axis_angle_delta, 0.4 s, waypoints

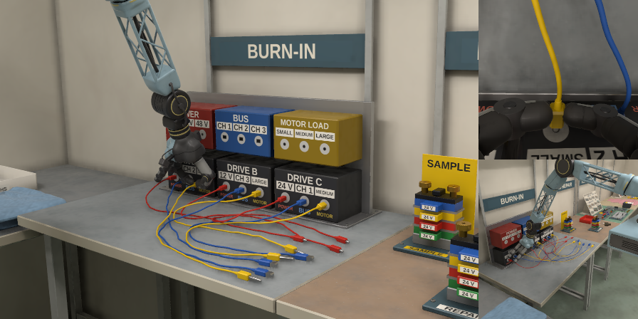R 880 184 896, 36 14 -92, -19 98 7, 8, tips 0 -17 157, 30 127 155, 0 14 159, -30 126 156. Camera -127 -1266 1330, 62 76 -20, 77 -63 -3

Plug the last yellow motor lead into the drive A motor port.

position: -0.6 -0.2 0.0; rotation: -0.06 0.75 0.66 2.0; gripper: 2.2; thumb: 0.0 -0.6 0.2; index: 0.0 -0.2 0.2; middle: 0.0 0.7 0.2; ring: 0.0 0.0 0.0
